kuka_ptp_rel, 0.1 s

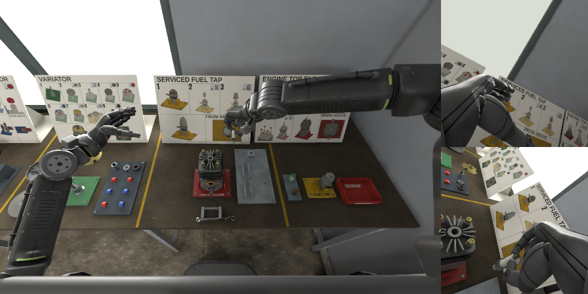R joints 103 35 -116 109 69 -38 43, 517 -44 240, 0 0 -100, 73 69 0, 1, tips 15 28 90, 16 46 92, 5 37 55, -9 35 49, -18 34 45. L joints -7 34 14 117 84 -37 32, 504 255 299, 38 -90 -22, -92 -35 -17, 81, tips 13 10 103, 18 -89 104, 3 -89 105, -11 -90 102, -24 -88 86. Torso joints 811. Base. Head 0 53. Camera 128 0 673, 60 0 -80, 0 -100 0

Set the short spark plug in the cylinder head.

R: PTP_REL {A1 -0.17, A2 -2.08, A3 0.35, A4 1.09, A5 -1.97, A6 -0.50, A7 2.38}
R: GRIP(0.0)
L: PTP_REL {A1 0.01, A2 0.03, A3 0.01, A4 0.05, A5 -0.07, A6 -0.01, A7 0.11}
